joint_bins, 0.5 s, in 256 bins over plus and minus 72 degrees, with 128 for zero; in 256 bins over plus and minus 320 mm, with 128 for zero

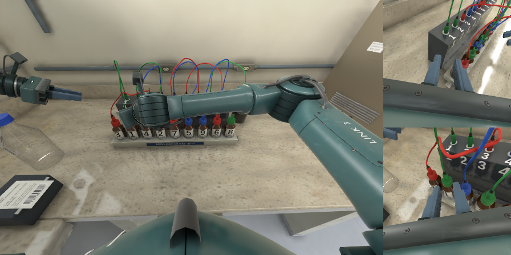R joints 94 4 -92 102 -143 61 74, 481 183 205, 67 55 -50, 64 -77 0, 23. L joints 102 69 -102 61 -27 71 -77, 566 413 231, 44 -76 -48, -86 -50 0, 23. Torso joints 434. Base. Camera 113 -2 460, 75 -2 -66, -3 -100 0

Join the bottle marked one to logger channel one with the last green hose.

130 160 128 176 124 141 139 52 139 149 129 157 118 127 142 54 125 128 128 128
